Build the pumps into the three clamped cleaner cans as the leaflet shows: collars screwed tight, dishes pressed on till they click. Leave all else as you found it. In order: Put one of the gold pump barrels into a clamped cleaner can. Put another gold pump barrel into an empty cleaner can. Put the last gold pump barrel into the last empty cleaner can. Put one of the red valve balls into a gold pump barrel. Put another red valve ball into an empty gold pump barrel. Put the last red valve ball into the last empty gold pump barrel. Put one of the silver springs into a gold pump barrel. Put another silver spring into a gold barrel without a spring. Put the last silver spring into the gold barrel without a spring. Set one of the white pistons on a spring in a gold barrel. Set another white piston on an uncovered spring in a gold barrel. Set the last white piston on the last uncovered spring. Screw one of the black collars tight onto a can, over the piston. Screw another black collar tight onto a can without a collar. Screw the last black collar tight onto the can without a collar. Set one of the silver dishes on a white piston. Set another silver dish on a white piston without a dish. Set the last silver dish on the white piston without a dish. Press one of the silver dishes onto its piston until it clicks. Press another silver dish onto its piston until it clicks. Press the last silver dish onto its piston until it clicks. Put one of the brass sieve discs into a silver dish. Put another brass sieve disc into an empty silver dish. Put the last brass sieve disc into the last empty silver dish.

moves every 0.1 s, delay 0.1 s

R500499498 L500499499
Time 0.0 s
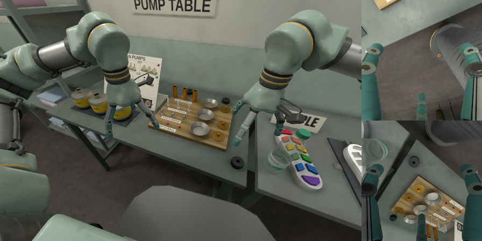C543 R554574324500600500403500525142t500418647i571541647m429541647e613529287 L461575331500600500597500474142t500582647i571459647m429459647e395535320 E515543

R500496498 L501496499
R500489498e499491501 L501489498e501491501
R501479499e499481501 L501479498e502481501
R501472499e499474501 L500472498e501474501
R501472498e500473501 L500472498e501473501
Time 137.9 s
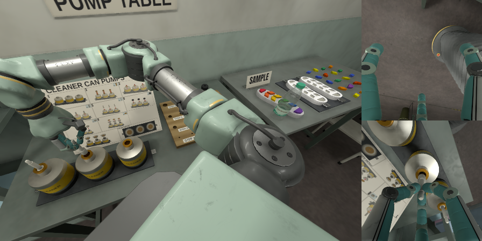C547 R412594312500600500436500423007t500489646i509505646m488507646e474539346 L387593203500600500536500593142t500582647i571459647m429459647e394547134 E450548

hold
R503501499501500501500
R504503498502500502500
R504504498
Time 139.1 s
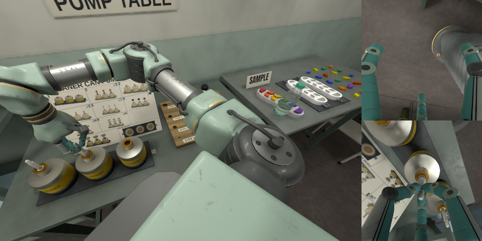C547 R413597311498600502436500423007t500489646i509505646m488507646e474541347 L387593203500600500536500593142t500582647i571459647m429459647e394547134 E450548

hold
R502505500t500506497i493497497m508495496
R502511500t500502499i498499499m503498499
R502514500t500499500i501500500m499500500
R501512500t500498500i502501500m498501500
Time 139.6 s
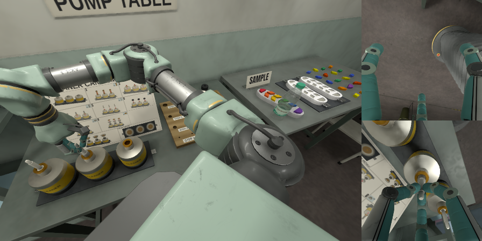C547 R413599311498600502436500423008t500488646i509505646m488507646e474543347 L387593203500600500536500593142t500582647i571459647m429459647e394547134 E450548

R501507500t500497500i503502500m497502500
Rt500496500i503502500m497502500
R502500500t500490500i509506500m492505500
Ri509505500m494503500
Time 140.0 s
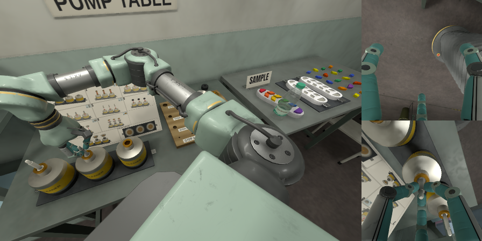C547 R413602311498600502436500423014t500485646i512507646m485508647e474545347 L387593203500600500536500593142t500582647i571459647m429459647e394547134 E450548

hold
R502497500
R502489500
R502480501
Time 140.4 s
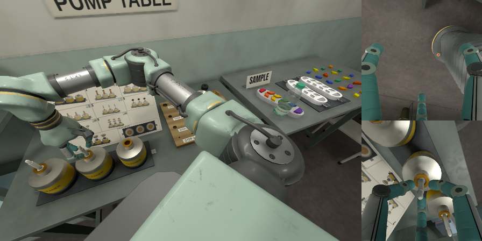C547 R413603311498600502436500423031t500477646i520512646m480511647e474545347 L387593203500600500536500593142t500582647i571459647m429459647e394547134 E450548

R503472502
R507470505
R518474514
R532481525
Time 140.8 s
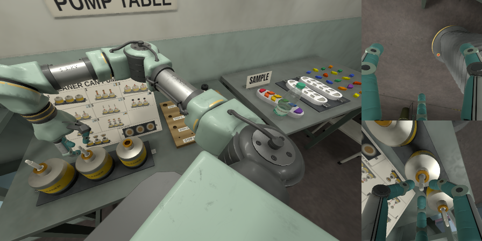C547 R413595312498600502436500423031t500476646i521512646m479511647e475540347 L387593203500600500536500593142t500582647i571459647m429459647e394547134 E450548

R544490535
R552496542
R555500544499500499500
R555503544
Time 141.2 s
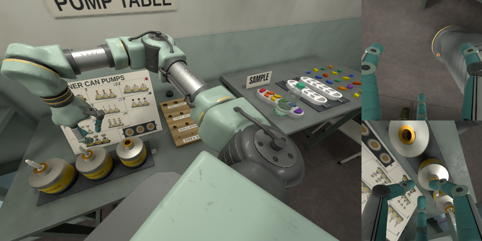C547 R425591322497600502436500423031t500476646i521512646m479511647e488537355 L387593203500600500536500593142t500582647i571459647m429459647e394547135 E450548

R555505544
R555506544
R555507544
R555508544
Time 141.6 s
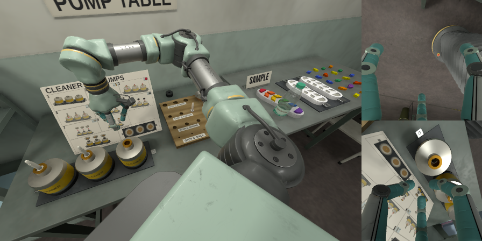C547 R443592336498600502436500423031t500476646i521512646m479511647e508539364 L386593203500600500536500593142t500582647i571459647m429459647e394548134 E450548

R555509544
R555510544
R555510544500500499500
R554510544
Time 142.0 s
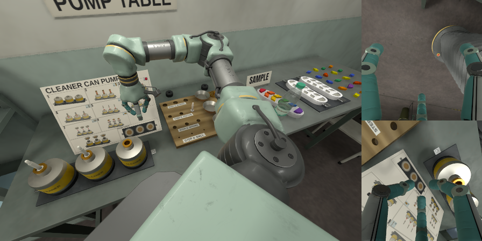C547 R460596351498600501436500423031t500476646i521512646m479511647e530541368 L386593203500600500536500593142t500582647i571459647m429459647e393548134 E450548

R554510544
R554511544
R554511544
R554512543499500499500
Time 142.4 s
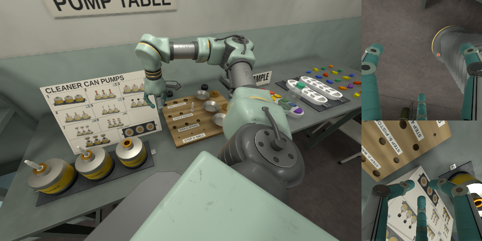C547 R478599366499600501436500423031t500476646i521512646m479511647e549544366 L386593203500600500536500593142t500582647i571459647m429459647e393548134 E450548

R554513543
R554514543
R554515543
R553516543
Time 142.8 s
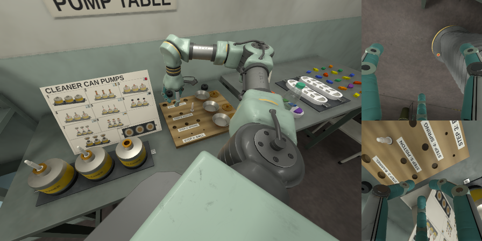C547 R495604381499600500436499423031t500476646i521512646m479511647e564547362 L386593203500600500536500593142t500582647i571459647m429459647e393548134 E450548

R551519541
R548522538
R538523530
R526521520
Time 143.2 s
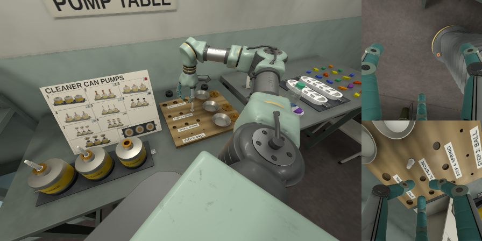C547 R512611395499600500436499423031t500476646i521512646m479511647e573549358 L386593203500600500536500593142t500582647i571459647m429459647e393548134 E450548

R514514510
hold
hold
hold
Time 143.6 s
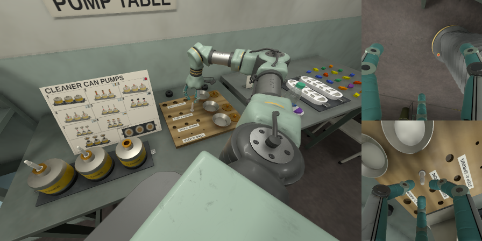C548 R519616400499600500436500423031t500476646i521512646m479511647e575551357 L386593203500600500536500593142t500582647i571459647m429459647e393547134 E450548

hold
hold
R499498498
hold
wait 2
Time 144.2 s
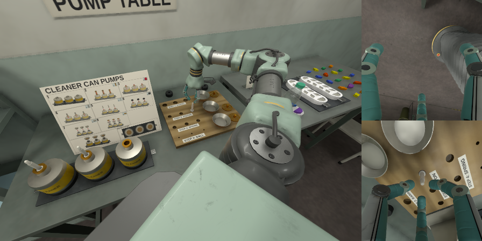C547 R519616400500600500436500423031t500476646i521512646m479511647e575551357 L386593203500600500536500593142t500582647i571459647m429459647e393548134 E450548

hold
R500518498t500504500i496498500m504498500e494501504
R499535498500500499500e492503505
R500537498t500504500i496498500m504498500
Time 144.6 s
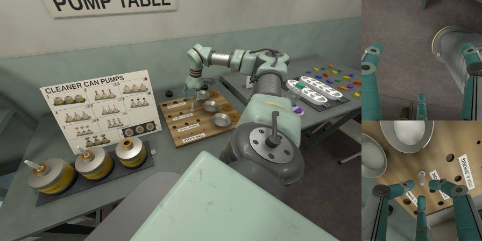C547 R518619400500600500436500423028t500478646i519511646m481511647e575551358 L386593203500600500536500593142t500582647i571459647m429459647e393548134 E450548

R500524499t500504500i496498500m505498500
Rt500504500i496498500m504498500
R501502499t500504500i496498500m504498500
Rt500504500i496497500m505497500
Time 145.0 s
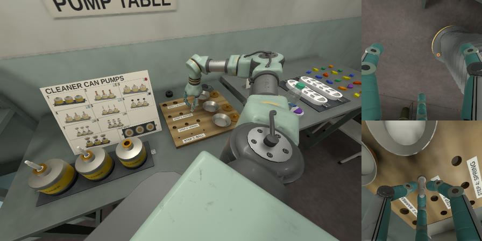C548 R518628400501600500436500423018t500483646i515509647m486508647e573552358 L386593203500600500536500593142t500582647i571459647m429459647e393548134 E450548

Rt500504500i496497500
Rt500504500i496497500m505497500
Rt500504501i495497500m505497500
Rt500501499i497498498m504498498
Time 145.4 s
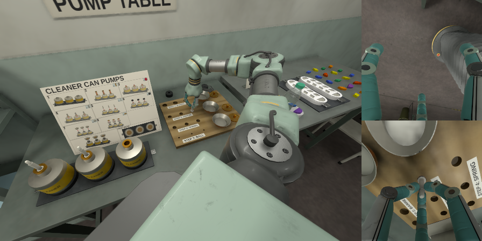C547 R518628400500600500436500423010t500487647i512506647m489506647e573552358 L386593203500600500536500593142t500582647i571459647m429459647e393548134 E450548

Rt500504497i493496495m507496495
Rt500508495i489494493m511493492
R500498499
R500491499m510494494
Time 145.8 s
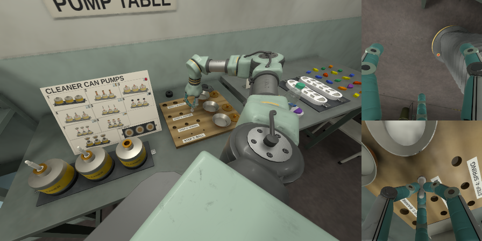C547 R518628400500600500436500423008t500487646i511506646m491505646e573552358 L386593203500600500536500593142t500582647i571459647m429459647e393548134 E450548

R499483498
R495476492
R488473485
R476471473
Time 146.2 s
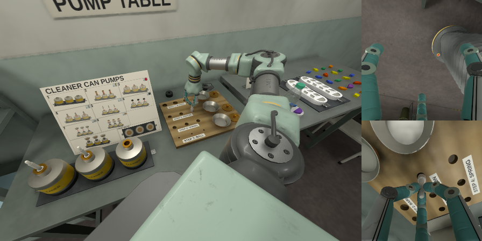C547 R517623399500600500436500423008t500487646i511506646m491505646e573551358 L386593203500600500536500593142t500582647i571459647m429459647e393548134 E450548

R465471462
R457471454
R454472451
R453472450
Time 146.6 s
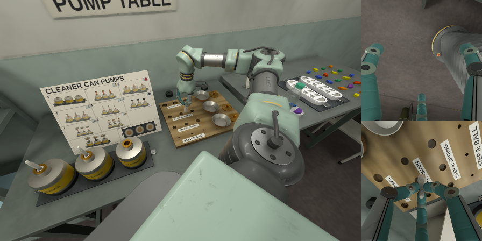C547 R506614387500600500436501423008t500487646i511506646m491505646e571550359 L386593203500600500536500593142t500582647i571459647m429459647e393548134 E450548

R453473449e468488512
R454474449
R454475449
R453475449
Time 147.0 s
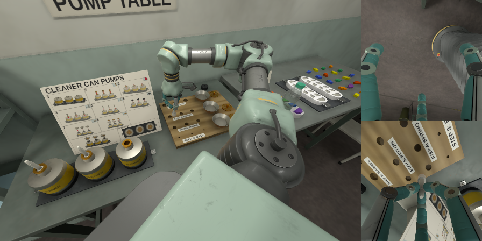C547 R490605371501600501436501423008t500487646i511506646m491505646e562546363 L386593203500600500536500593142t500582647i571459647m429459647e393547134 E450548

R453475449499500501500
R453476449
R453477449
R453478448
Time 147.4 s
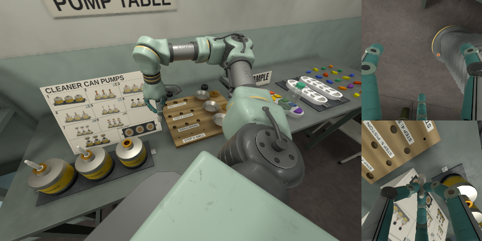C547 R474597354500600500436500423008t500487646i511506646m491505646e546542367 L386593203500600500536500593142t500582647i571459647m429459647e393547134 E450548

R453480448e435486499
R452482448
R453485449
R458493454
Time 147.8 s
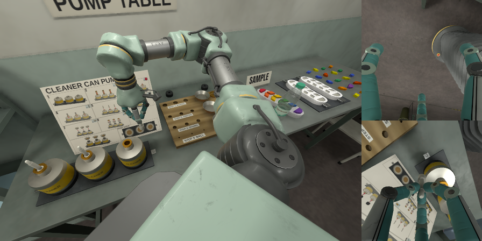C547 R458591337500600500436500423008t500487646i511506646m491505646e525538367 L386593203500600500536500593142t500582647i571459647m429459647e393548134 E450548

R466502462
R478510475
R490514487
R498511496
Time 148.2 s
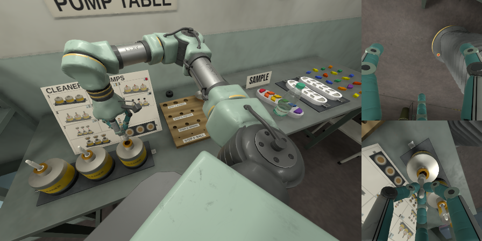C547 R447592325500600500436500423008t500487646i511506646m491505646e507537364 L387593203500600500536500593142t500582647i571459647m429459647e394548134 E450548

hold
hold
hold
hold
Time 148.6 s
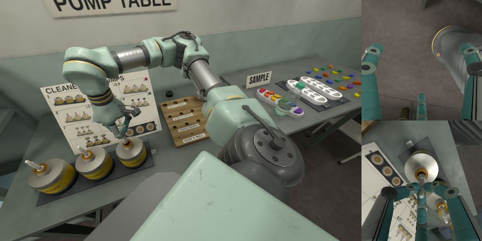C547 R446595324500600500436500423008t500487646i511506646m491505646e505539363 L386593203500600500536500593142t500582647i571459647m429459647e393548134 E450548

hold
hold
R502499501
R503499502t500508496i491494494m509494495
hold
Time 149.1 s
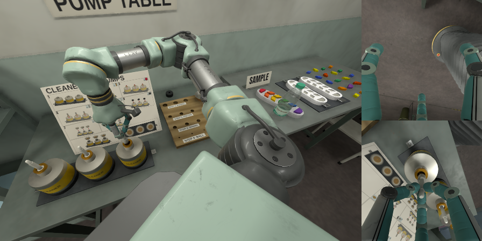C547 R446595325500600500436500423008t500487646i511506646m491505646e505540363 L386593203500600500536500593142t500582647i571459647m429459647e394548134 E450548

hold
R502499500
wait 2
R501501499502500500500
R501504498503500500500
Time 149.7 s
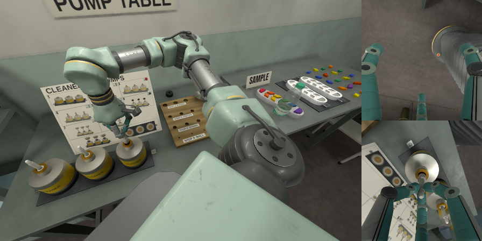C547 R447595325500600500436500423008t500488646i511505646m490505646e506540363 L386593203500600500536500593142t500582647i571459647m429459647e394548134 E450548

R501504498
R501503499502500500500
R501502500
R502502500
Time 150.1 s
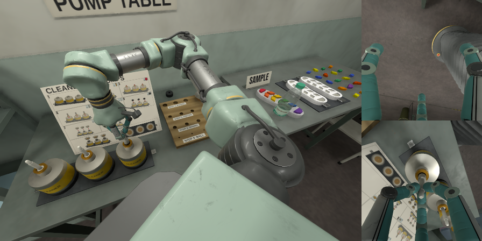C547 R447596325500600503436502423008t500488646i511505646m490505646e504540363 L386593203500600500536500593142t500582647i571459647m429459647e394548134 E450548

R502503500
R502504500
hold
hold
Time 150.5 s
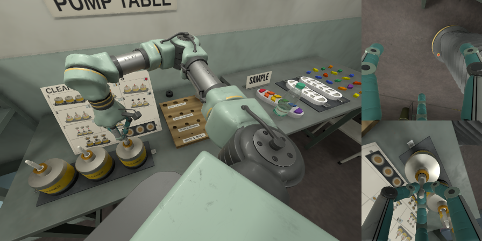C547 R447597324500600503436502423008t500488646i511505646m490505646e504540363 L386593203500600500536500593142t500582647i571459647m429459647e393548134 E450548

hold
hold
R501505500t500504498i495497498m505497498
R501510500t500500501i499500500m501500500
R502514500t500498500i501501500m499501500
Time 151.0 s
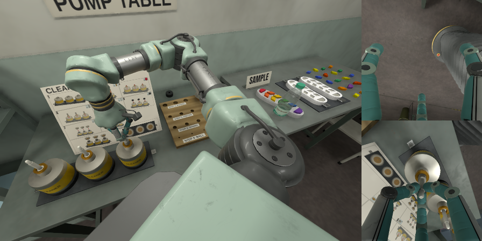C547 R447598325500600503436502423008t500487646i511506646m490505646e504541363 L386593203500600500536500593142t500582647i571459647m429459647e394548134 E450548

R502513500t500497500i502501500m498501500
Rt500496499i503502499m497502499
R502504500t500492500i507504500m491505500
Rt500485500i514508500m485509500
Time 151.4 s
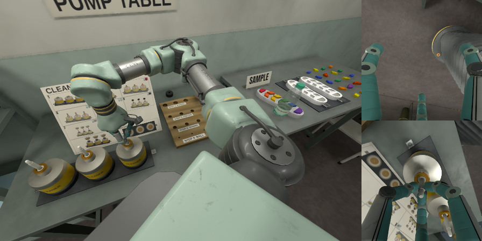C547 R447603324500600503436502423013t500484646i513507646m488507647e504544363 L386593203500600500536500593142t500582647i571459647m429459647e394548134 E450548

Rt500478500i520512500m479512500
Rt500480500i519511500m481511500
R501497500
R501489500t500494500m493504500
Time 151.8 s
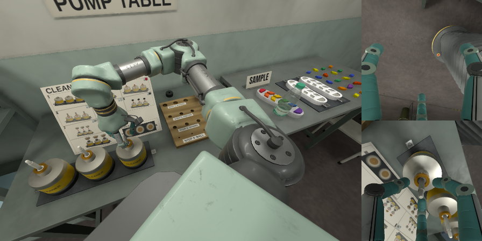C547 R447603324500600503436502423055t500463646i530517646m470517647e504544363 L386593203500600500536500593142t500582647i571459647m429459647e394548134 E450548

R502479500i503502500
R503471501500498500500
R508468503500495500500
R521472509500490500500
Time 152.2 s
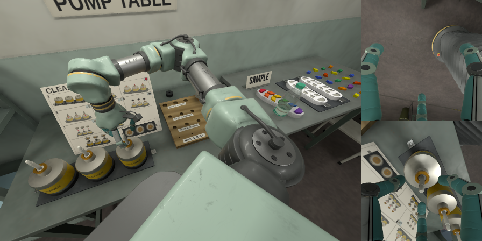C547 R447598324500600503436502423069t500457646i537521646m463521647e504541363 L386593203500600500536500593142t500582647i571459647m429459647e394548134 E450548

R536480515500485499500
R551491521499480499500
R561500525499477499500
R566507527499476499500
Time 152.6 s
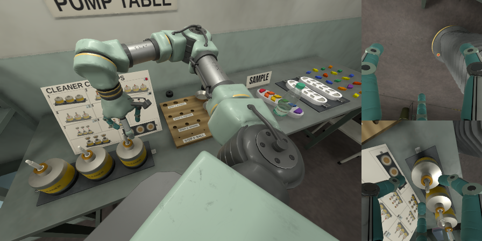C547 R456591329500600503448503414069t500457646i537521646m463521647e515536365 L387593203500600500536500593142t500582647i571459647m429459647e394548134 E450548

R566511527500475499500
R566514526500475499500
R565515526500475499500
R566516525500475499500
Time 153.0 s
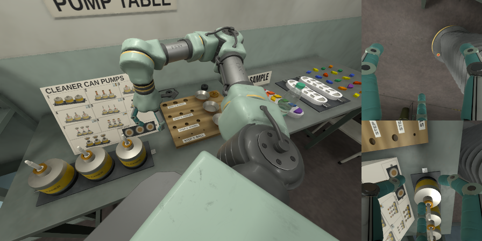C547 R477594338500600502474502403069t500457646i537521646m463521647e540538367 L386593203500600500536500593142t500582647i571459647m429459647e393548134 E450548

R566516523500475499500
R567516521500475499500
R567516520500474499500
R567516519500474499500
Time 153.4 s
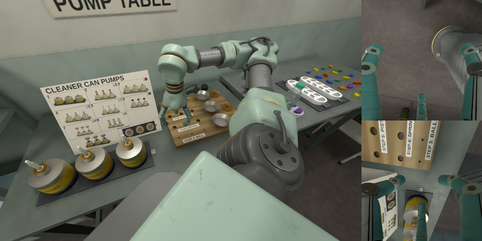C547 R498600346500600502503502400069t500457646i537521646m463521647e567544361 L386593203500600500536500593142t500582647i571459647m429459647e393548134 E450548

R567516518500474499500
R567516517500475499500e563526452
R568516516500475499500
R568516515500475499500
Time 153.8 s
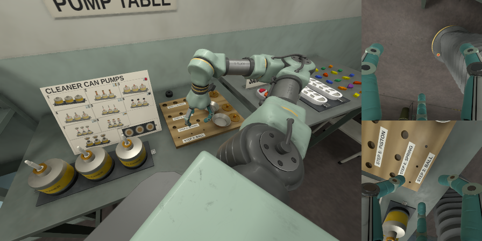C547 R520605352500600502531502405069t500457646i537521646m463521647e590552347 L386593203500600500536500593142t500582647i571459647m429459647e393548134 E450548

R568516514500474499500
R569516513500474499500e541507445
R569515512500474499500e536503446
R569515512500474500500
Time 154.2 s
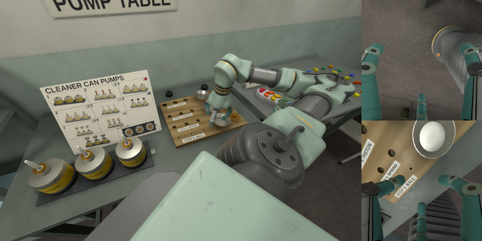C547 R542611358500600501557501418069t500457646i537521646m463521647e607557329 L386593203500600500536500593142t500582647i571459647m429459647e392547134 E450548

R569515511500474500500
R569516511500474500500
R569516511501474499500e515493464
R569516511501475499500
